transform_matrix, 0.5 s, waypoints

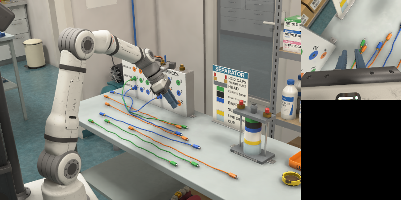R 586 148 88, 40 -33 -86, -62 -78 0, 19. Base. Camera -160 -1192 722, 40 84 -37, 89 -45 -6
matrix: 0.670 -0.624 0.403 0.586 -0.532 -0.782 -0.325 0.148 0.518 0.004 -0.855 0.088; gripper: 0.019
base: 0.000 0.000 0.000

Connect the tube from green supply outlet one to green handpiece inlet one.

matrix: 0.353 -0.915 0.196 0.596 -0.792 -0.404 -0.457 0.076 0.498 0.006 -0.867 0.052
